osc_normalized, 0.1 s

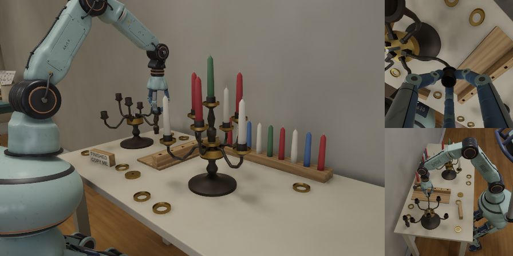R 477 -68 908, -1 8 -100, -14 -99 -8, 23, tips 0 -19 146, 17 11 146, -16 11 146. Base. Camera -556 -895 1172, 82 51 -26, 52 -85 -3

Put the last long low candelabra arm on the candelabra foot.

[0.002, -0.001, -0.014, 0.000, 0.000, 0.000, 0.89, 0.000, 0.000, 0.000, 0.000, 0.000, 0.000, 0.000, 0.000, 0.000, 0.000, 0.000, 0.000]
